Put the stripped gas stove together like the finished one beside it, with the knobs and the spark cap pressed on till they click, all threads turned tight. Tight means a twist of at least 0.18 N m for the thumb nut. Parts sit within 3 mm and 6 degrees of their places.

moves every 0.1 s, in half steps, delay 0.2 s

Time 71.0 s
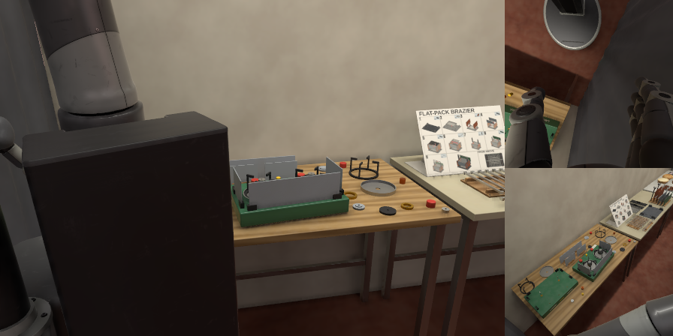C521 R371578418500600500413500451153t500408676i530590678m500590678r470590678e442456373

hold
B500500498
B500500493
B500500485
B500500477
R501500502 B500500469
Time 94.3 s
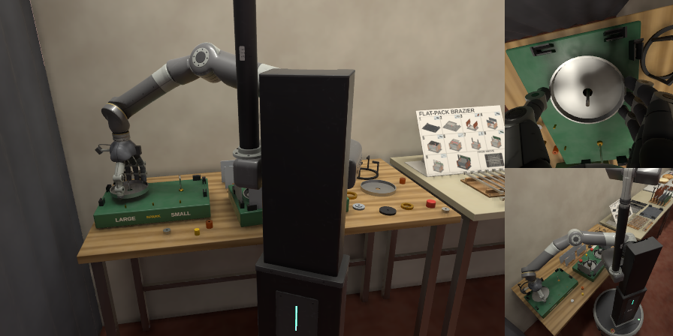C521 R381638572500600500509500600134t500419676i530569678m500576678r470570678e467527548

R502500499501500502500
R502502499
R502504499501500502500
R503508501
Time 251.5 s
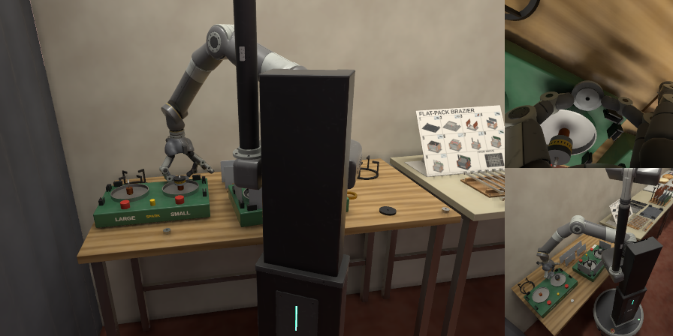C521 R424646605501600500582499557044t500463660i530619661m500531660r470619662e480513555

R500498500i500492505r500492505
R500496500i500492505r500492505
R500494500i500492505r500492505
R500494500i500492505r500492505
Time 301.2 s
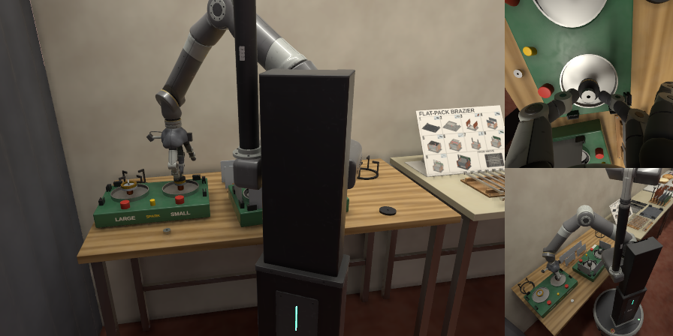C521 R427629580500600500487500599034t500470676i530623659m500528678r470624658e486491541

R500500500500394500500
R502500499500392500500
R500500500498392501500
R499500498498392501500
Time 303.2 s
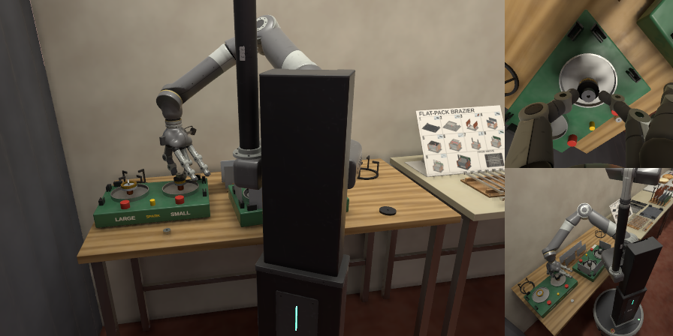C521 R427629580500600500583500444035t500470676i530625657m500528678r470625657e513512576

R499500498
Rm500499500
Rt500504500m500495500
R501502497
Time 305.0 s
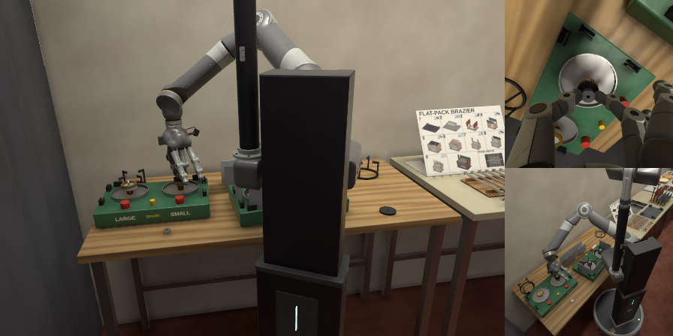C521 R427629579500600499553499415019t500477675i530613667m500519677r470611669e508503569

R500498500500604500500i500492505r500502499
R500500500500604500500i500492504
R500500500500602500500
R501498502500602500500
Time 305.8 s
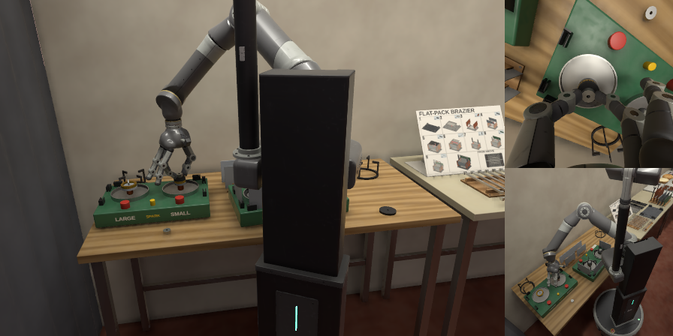C521 R427629579500600500414500449019t500477675i530597675m500519678r470607671e498495557

R502500499500608500500
R502500499499608498500
R502500499499608498500
R502500499500608500500
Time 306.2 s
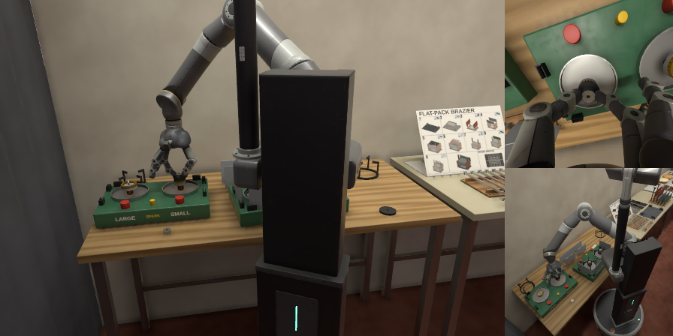C521 R427629579499600500404499529019t500477675i530594676m500519678r470607671e494493551

R502500499500608500500
R502500499500608500500
R502500499500608500500
R502500499499608498500
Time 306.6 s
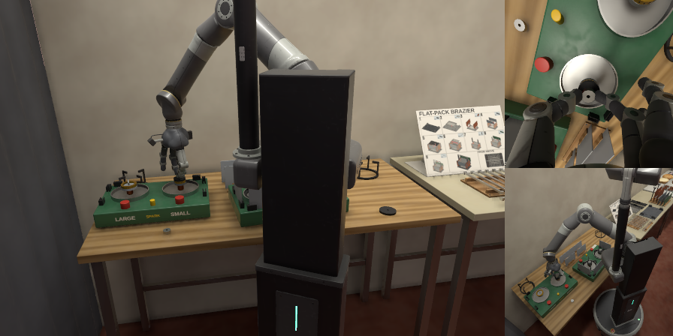C521 R427629580500600500457500590019t500477675i530594676m500519678r470607671e489491544

R500500500499608498500
R500500500500608500500
R502500499502608499500
R501500497502608499500
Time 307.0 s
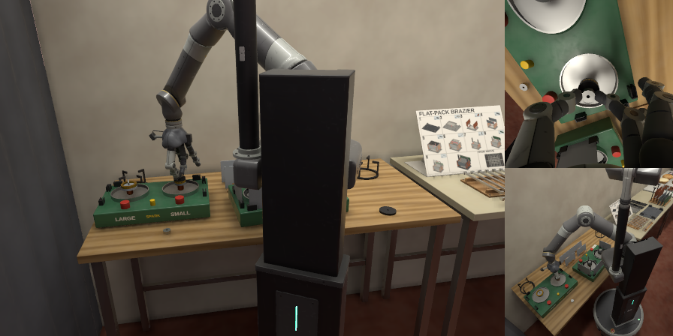C521 R427629580500600500539500592019t500477675i530594676m500519678r470607671e483491537

R500500500500608500500
R500500500500608500500
R500500500500598500500
R500500500500558500500
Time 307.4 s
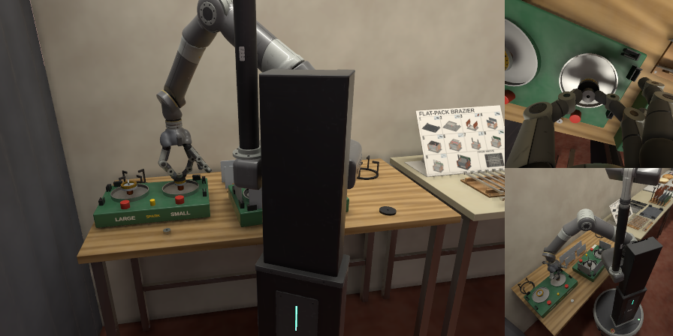C521 R427629579500600500594500533019t500477675i530594676m500519678r470607671e478491530

hold
hold
Rm500484494
Rt500505498m500492497
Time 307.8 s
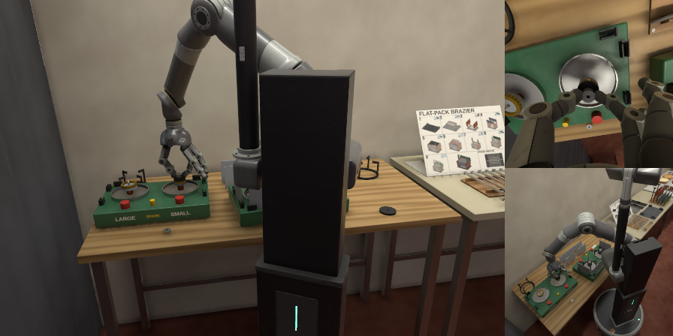C521 R427629579500600500599500487019t500477675i530594676m500519678r470607671e475492525

R500500500500498500500t500499500m500500501r500501500
Rt500498500m500501500
R500500500500490500500t500497500m500502500
R500500500500452500500t500496500m500503499
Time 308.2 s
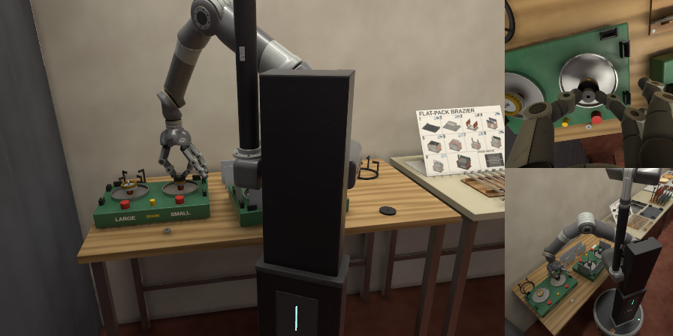C521 R427629579500600500599500488022t500475675i530594676m500520678r470607671e475492525

R500500500500412500500t500494500i500510495m500507500r500506496
R501500502501394502500t500496500i500516491m500508500r500511492
R501500502501392502500i500522488m500506500r500513491
R500498500500392500500i500516490m500502500r500511491
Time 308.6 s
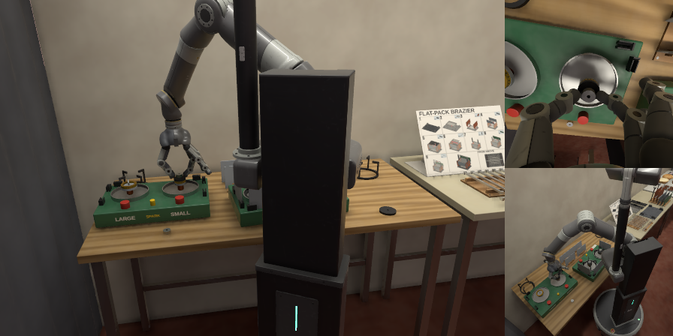C521 R427629579500600500594500533031t500471676i530598674m500525678r470610669e477492528

R499498498500392500500i500512492r500508493
R500500500498392501500i500508493
R502500499498392501500i500507494r500505496
R500500500500392500500
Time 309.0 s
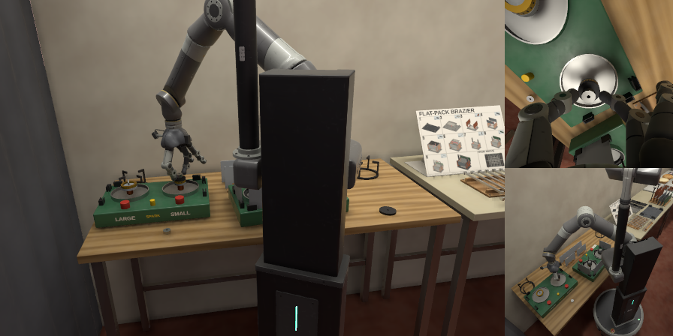C521 R427629579500600500538500592036t500470676i530619662m500529678r470620661e483490536

R500500500500392500500r500504496
R500500500500394500500
R500500500500394500500r500501499
R502500499500392500500
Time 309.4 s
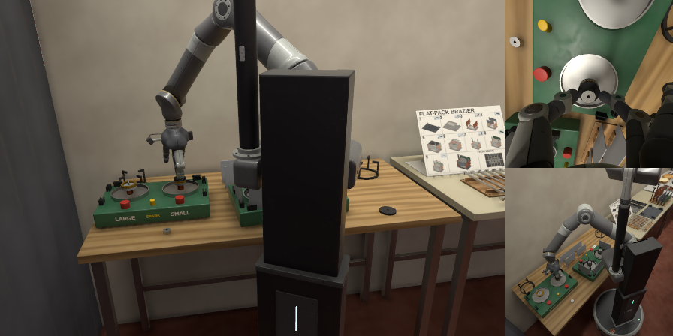C521 R427629579500600500457500590035t500470676i530624657m500529678r470624657e488491543

R500498500500392500500
R500498500500392500500
R500500500500392500500
R501502497500394500500
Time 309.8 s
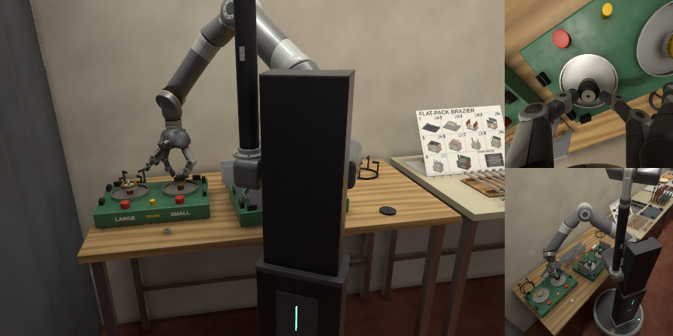C521 R427629579500600501404500529035t500470676i530624657m500529678r470625656e493492550

R502500499500394500500
R502500499499392498500
R500500500499392498500
R500500500500396500500
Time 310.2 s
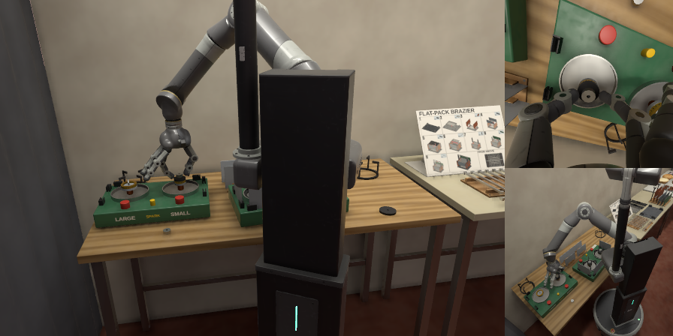C521 R427629579500600500414500449035t500470676i530624657m500529678r470625657e498495556

R502500499498398501500
R502500499500398500500
R501498502501396502500
R499500498500398500500
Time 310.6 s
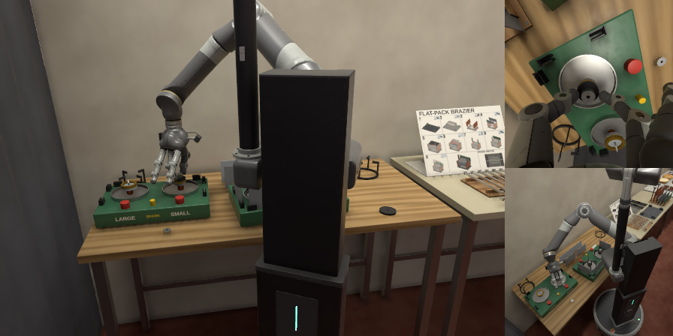C521 R427629579500600500477500403035t500470676i530624657m500529678r470625657e502498562

R502500499500398500500e524528532
R500500500500398500500e542550553
R503502501500398500500e549568563
R501500502500424500500e536554545
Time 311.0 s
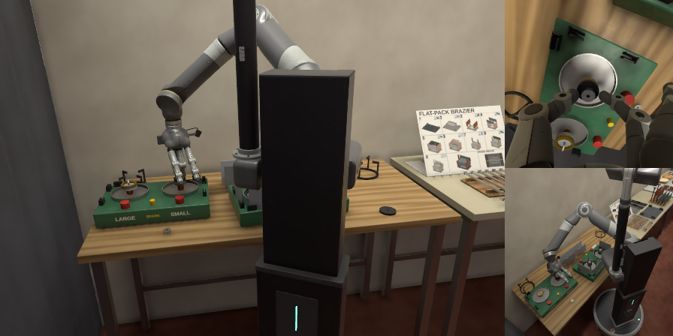C521 R427629579500600500554500416035t500470676i530624657m500528678r470625657e507502567

R500500500500468500500
hold
R499500498
Rm500499500
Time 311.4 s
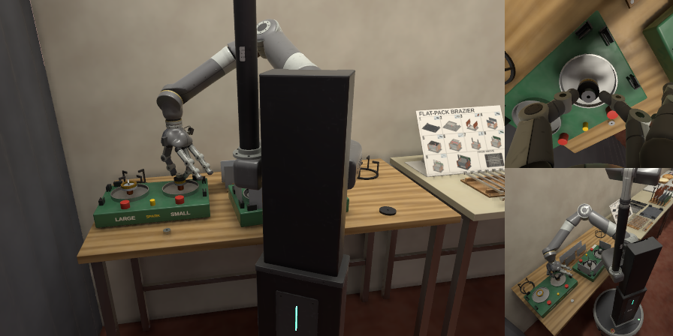C521 R427629579500600500585500447035t500470676i530624657m500528678r470625657e514512577

Rt500504500m500495500
hold
R500498500t500504500m500495500
R500498500t500504500m500495500
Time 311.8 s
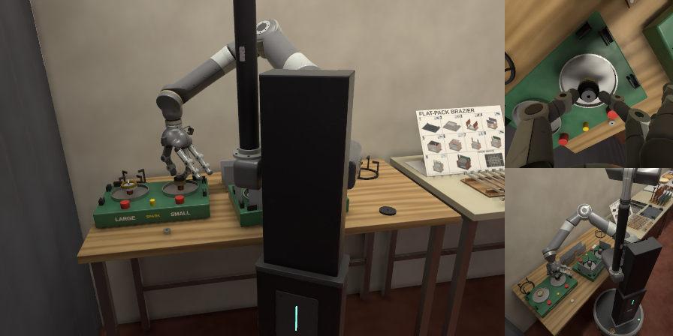C521 R427629579500600500584500446032t500471676i530624657m500526678r470625657e514512576

Rt500504500m500495500
Rt500504500m500495500
Rt500499500m500498499
Rt500504499i500498502m500492497r500497503
Rt500508497i500493506m500485494r500493506
Rt500511496m500482493r500493506
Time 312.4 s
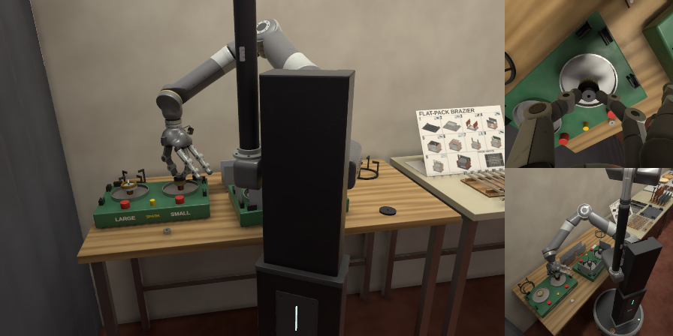C521 R427629579500600500584500446024t500475676i530624657m500522678r470625657e514512576

R499500498500526500500i500492506r500493506e489482487
R499500498500570500500t500511497i500492506r500492506e467450460
R499500498500596500500i500492506r500492506e452434440
R499498498500604500500i500492505r500492506e455444442
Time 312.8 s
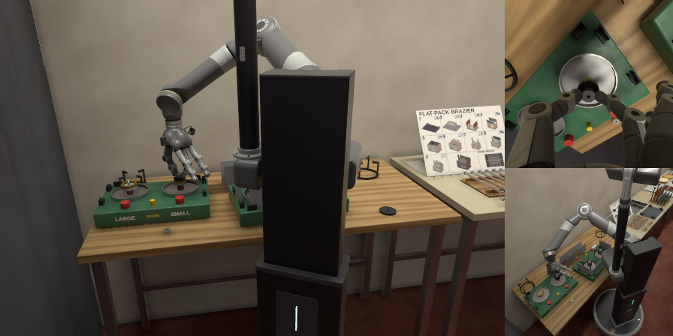C521 R427629579500600500569500427021t500476675i530615665m500520677r470616664e510507572

R500498500500604500500t500511496i500492505r500492505
R500500500500602500500i500492505
R500500500500602500500i500492505r500497502
R500500500500604500500i500492504r500496502
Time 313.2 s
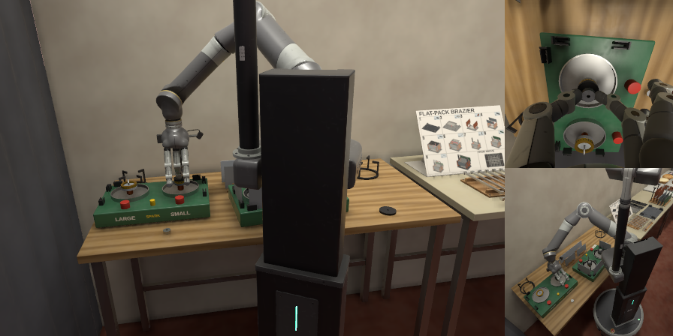C521 R427629579500600500496500400020t500477675i530606671m500520677r470606671e503499563

R500500500500604500500
R500500500500602500500
R500500500500604500500i500496502r500497501
R500500500500606500500r500496502
